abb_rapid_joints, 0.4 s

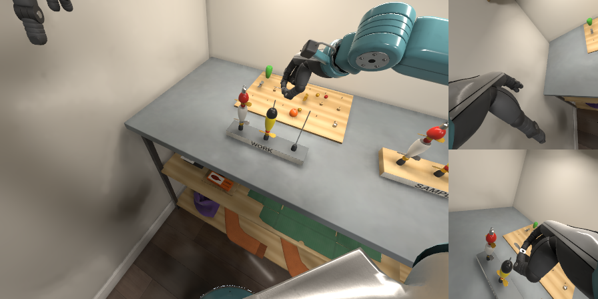R joints 109 79 -93 127 61 -64 85, 505 -305 1040, 19 33 -93, 92 -38 5, 1, tips 18 34 106, 18 56 108, 7 44 63. L joints 119 19 -63 93 70 -115 58, 500 92 1245, 3 14 -99, -100 6 -2, 96, tips 15 12 123, 21 -106 124, 4 -106 125. Torso joints 274. Base. Head -19 50. Camera 154 -25 1324, 60 -21 -77, -33 -95 0
T_ROB_R: MoveAbsJ [108.7,78.6,-92.8,126.9,61.2,-64.1,84.7], vmax, fine, tool0;
T_ROB_R: g_MoveTo 1.4;
T_ROB_R: Set_thumb [18.3,33.8,106.4];
T_ROB_R: Set_index [18.5,56.1,108.3];
T_ROB_R: Set_middle [6.8,44.2,63.1];
T_ROB_L: MoveAbsJ [118.9,19.3,-62.8,93.2,70.3,-114.7,58.2], vmax, fine, tool0;
T_ROB_L: g_MoveTo 96.0;
T_ROB_L: Set_thumb [15.2,12.0,123.1];
T_ROB_L: Set_index [21.2,-105.7,124.2];
T_ROB_L: Set_middle [4.1,-106.2,125.3];
Set_torso [274.1];
Set_base [0.0,0.0,0.0];
Set_head [-19.1,50.4];

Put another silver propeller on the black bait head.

T_ROB_R: MoveAbsJ [107.1,78.6,-93.2,127.5,60.5,-62.1,84.6], vmax, fine, tool0;
T_ROB_R: g_MoveTo 0.0;
T_ROB_R: Set_thumb [18.3,38.4,104.0];
T_ROB_R: Set_index [19.6,49.3,104.8];
T_ROB_R: Set_middle [6.8,44.3,63.0];
T_ROB_L: MoveAbsJ [118.9,19.3,-62.8,93.3,70.3,-114.8,58.2], vmax, fine, tool0;
Set_base [0.3,-0.1,0.0];
Set_head [-18.9,50.4];
